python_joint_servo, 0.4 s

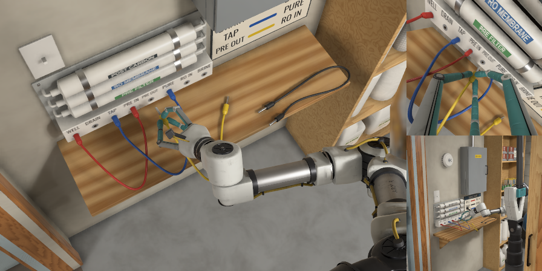R joints 44 37 -76 117 -4 -71 157, 651 -53 885, 82 13 -56, 22 -97 10, 10, tips 0 -11 199, 7 4 198, -11 9 200. Torso joints 355. Base. Camera 61 162 2092, 37 -21 -90, -49 -87 0
arm.servo_j([0.768, 0.652, -1.320, 2.048, -0.064, -1.241, 2.744])
arm.gripper.move(0.010)
arm.move_thumb(0.000, -0.011, 0.199)
arm.move_index(0.007, 0.004, 0.198)
arm.move_middle(-0.011, 0.009, 0.200)
torso.move(0.355)
base.move(0.000, 0.000, 0.000)

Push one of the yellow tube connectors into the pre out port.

arm.servo_j([0.759, 0.643, -1.309, 2.044, -0.068, -1.247, 2.738])
arm.gripper.move(0.000)
arm.move_thumb(0.000, -0.006, 0.197)
arm.move_index(0.003, 0.002, 0.197)
arm.move_middle(-0.003, 0.001, 0.196)
